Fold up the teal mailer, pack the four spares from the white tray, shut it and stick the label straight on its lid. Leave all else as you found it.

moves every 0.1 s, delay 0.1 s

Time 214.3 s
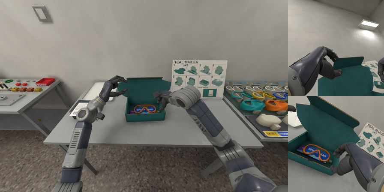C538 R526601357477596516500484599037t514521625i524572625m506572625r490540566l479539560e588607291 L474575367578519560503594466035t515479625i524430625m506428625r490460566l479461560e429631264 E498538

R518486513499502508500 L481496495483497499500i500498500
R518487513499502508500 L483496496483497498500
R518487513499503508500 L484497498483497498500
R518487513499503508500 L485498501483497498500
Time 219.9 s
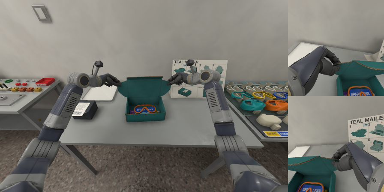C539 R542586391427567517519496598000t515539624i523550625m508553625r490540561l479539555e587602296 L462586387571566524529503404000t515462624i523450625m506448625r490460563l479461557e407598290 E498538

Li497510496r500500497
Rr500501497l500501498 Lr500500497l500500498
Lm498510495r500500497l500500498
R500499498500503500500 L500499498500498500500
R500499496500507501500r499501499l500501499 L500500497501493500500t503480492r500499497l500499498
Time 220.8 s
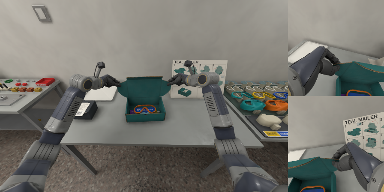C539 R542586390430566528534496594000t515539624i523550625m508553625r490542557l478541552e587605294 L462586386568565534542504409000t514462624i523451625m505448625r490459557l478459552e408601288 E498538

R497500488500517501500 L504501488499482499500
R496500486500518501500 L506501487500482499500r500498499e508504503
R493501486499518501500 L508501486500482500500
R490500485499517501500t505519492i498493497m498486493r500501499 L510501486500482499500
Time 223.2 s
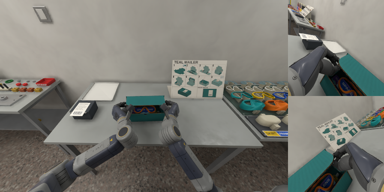C538 R532605361464538585588484545000t518538624i526554626m507550624r490543556l478542551e568635256 L475606359528538588592515464000t517464625i526447626m507451624r490457556l478458551e420621276 E498538

hold
Rt498521491
hold
Rt498520492i495487495m499495497 Lt500480492
Rt499510497i498494498m499498499 Lt500490497i498507498m500501500
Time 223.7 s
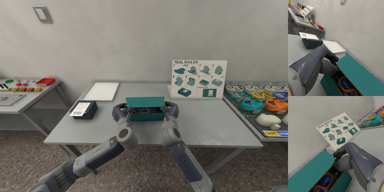C538 R532606361463538585588484545000t518538624i525554626m507550624r490543556l478542551e568635255 L475606359528538588592515464000t516463624i524447626m506451624r490457556l478458551e420622276 E498538

Rt500499500i501500500m501500500 Lt500501500i500499500m500499500
Rt500498500i501501500m501502500 Lt500502500i500499500m500498500
Rt500497500i500502500m500503500 Lt499503500i500497500m500497500
Rt500497500i499502499m500504500 Lt499503500i499498499m500496500
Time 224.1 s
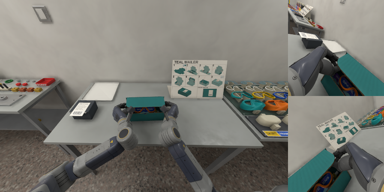C538 R531606361463539584587485546005t518535625i527558627m507552624r490543556l478542551e568635255 L476607358529539587592515463005t516466625i525443627m506449625r490457556l478458551e420621276 E498538

Rt499492500i500508499m500511501r500498502l500499502 Lt499508500i500489500m500489500r500502502l500501502
Rt498486500i500516499m500518501r500499503l500499503 Lt500515500i501484498m500481501r500501504l500501503
Rt498490499i497515497r500500505l501498506 Lt500518500i499478497m500481501r500503504l501502506
Ri497507498r500499506l500499504 Lt500511499i498487498m500484500r500501505l500501504
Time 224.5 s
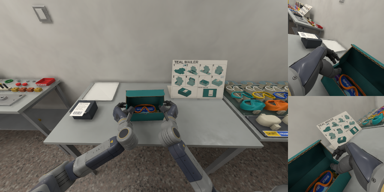C538 R531607361462540583587484547033t516523625i526573625m507569625r490542559l478541554e568635255 L476607358530540587591515462037t515480625i525426625m506430626r490459560l478460554e420621276 E498538

Rt499499500i498499500r500499503l500500502 Li499495500r500500504l500500503
Rr500500502l500500502 Lt500501500i500502501r500500504l500500502
Ri500497501r500500502 Lr500500502
R500498496 L500498497r500500502l501500501
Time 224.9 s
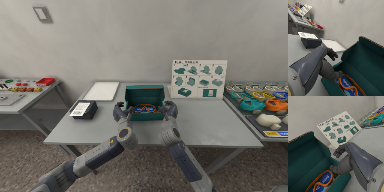C538 R531607361462540583587484547035t515522625i524572625m507571625r490541563l478540558e568635255 L476607359530540587591515462048t515485624i524421625m506422625r490460564l478460558e420621276 E498538

R500496493r500500502l501500501 L500496493r500500502l501500501
R504495488r500500502 L497494487
R509494482 L493493482l500501501
R518493482r500499501l500499501 L484493480e488504483
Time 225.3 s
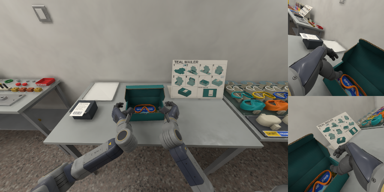C538 R532605357462540583587485547035t515522625i524571626m507571625r490541565l479540559e566636253 L475605355530540587591515462048t515485625i524422625m506422625r490460566l479460559e420622274 E498538

R528493485 L473494482e480502476
R528493492498498498500 L473488491499503503500
R519494500494493495500 L483479501497509508500
R512496505492490493500 L490473506495512511500
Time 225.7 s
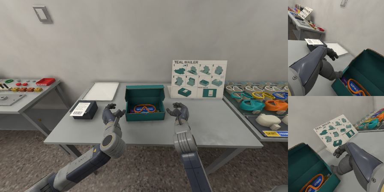C538 R543603353459545580584484552035t515522625i524571626m507571625r490540566l478539559e562637244 L465599350533543584587519456048t515485625i524422625m506422625r490460566l478461559e410621267 E498538

R511496506491489493500 L493472507495513512500e476473515
R510496506490489493500 L494472507495513512500e476470516
R509496505490489492500 L495472506495513512500e479469514
R509496505491489493500 L498474506495513511500e481469513
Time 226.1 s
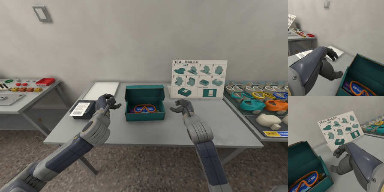C538 R547602355453561564572483568035t515522625i524571626m507571625r490540566l478539559e577633255 L462588353539557572572530438048t515485625i524422625m506422625r490460566l478461559e400608273 E498538

R509496506491489493500 L500477506495513511500e483468513
R509497508491489493500 L503479506495513512500e486468513
R508497509492488494500e529477519 L505480505495513512500e489467513
R506498509493487495500 L508481505495513511500
